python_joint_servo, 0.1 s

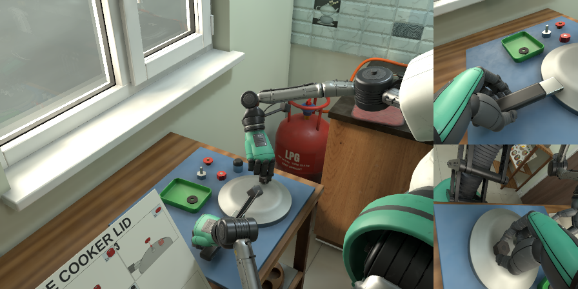R joints 97 26 -100 62 130 -92 -110, 512 -101 69, 0 1 -100, -80 60 0, 11, tips 14 27 124, 18 62 126, 6 45 63, -10 43 56, -22 42 51. L joints 13 40 -17 128 30 -70 53, 477 145 45, 8 -40 -91, -99 -12 -4, 26, tips 16 -25 124, 21 -66 126, 5 -66 125, -12 -66 122, -27 -65 109. Torso joints 230. Base. Camera -2 690 819, 54 -62 -56, -76 -64 -3
right.servo_j([1.698, 0.448, -1.754, 1.090, 2.268, -1.600, -1.918])
right.gripper.move(0.011)
right.move_thumb(0.014, 0.027, 0.124)
right.move_index(0.018, 0.062, 0.126)
right.move_middle(0.006, 0.045, 0.063)
right.move_ring(-0.010, 0.043, 0.056)
right.move_little(-0.022, 0.042, 0.051)
left.servo_j([0.235, 0.693, -0.294, 2.238, 0.531, -1.227, 0.921])
left.gripper.move(0.026)
left.move_thumb(0.016, -0.025, 0.124)
left.move_index(0.021, -0.066, 0.126)
left.move_middle(0.005, -0.066, 0.125)
left.move_ring(-0.012, -0.066, 0.122)
left.move_little(-0.027, -0.065, 0.109)
torso.move(0.230)
base.move(0.000, 0.000, 0.000)

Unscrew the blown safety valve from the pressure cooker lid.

right.servo_j([1.708, 0.266, -1.787, 0.918, 2.156, -1.851, -2.326])
right.gripper.move(0.000)
right.move_thumb(0.023, 0.047, 0.118)
right.move_index(0.017, 0.047, 0.120)
right.move_little(-0.022, 0.042, 0.050)
left.servo_j([0.236, 0.691, -0.295, 2.240, 0.528, -1.230, 0.924])
left.gripper.move(0.011)
left.move_thumb(0.018, -0.057, 0.112)
left.move_index(0.021, -0.050, 0.120)
left.move_middle(0.004, -0.058, 0.122)
left.move_ring(-0.012, -0.061, 0.120)
left.move_little(-0.027, -0.064, 0.109)
